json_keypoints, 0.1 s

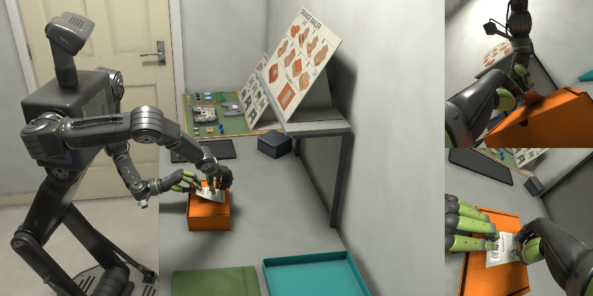R 476 102 871, 0 -1 -100, 30 95 -1, 21, tips 15 29 125, 21 65 125, 4 65 126, -12 65 122, -27 67 109. L 410 92 870, 90 17 -41, -39 -13 -91, 0, tips 15 -41 124, 20 -52 126, 4 -53 124, -12 -47 121, -28 -49 110. Base. Camera 789 -1190 1850, -18 84 -52, 98 21 -1
{"right": {"points": [476.2, 103.7, 990.8, 470.3, 83.1, 871.0, 482.7, 121.8, 870.6], "thumb": [14.7, 29.1, 124.5], "index": [20.6, 64.6, 125.4], "middle": [4.1, 64.8, 125.6], "ring": [-12.4, 65.0, 121.7], "little": [-27.0, 67.3, 109.4]}, "left": {"points": [302.4, 71.3, 919.6, 405.9, 90.4, 861.1, 413.8, 93.0, 879.3], "thumb": [14.6, -41.5, 124.5], "index": [20.5, -51.7, 125.9], "middle": [3.7, -53.2, 123.9], "ring": [-12.0, -46.9, 120.7], "little": [-28.0, -48.8, 109.6]}, "base": [0.0, 0.0, 0.000]}

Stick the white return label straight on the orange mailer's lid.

{"right": {"points": [476.7, 103.9, 987.8, 470.9, 83.6, 868.0, 483.1, 121.8, 867.6], "thumb": [14.6, 29.3, 124.2], "index": [20.6, 64.8, 125.5], "ring": [-12.4, 64.9, 121.8], "little": [-27.1, 67.1, 109.3]}, "left": {"points": [302.6, 71.3, 919.4, 406.0, 90.2, 860.6, 413.9, 92.9, 878.7], "thumb": [16.9, -54.0, 120.2], "index": [20.4, -42.2, 122.3], "middle": [4.2, -48.0, 121.2], "ring": [-12.0, -46.7, 120.6]}, "base": [-0.1, -0.2, 0.000]}
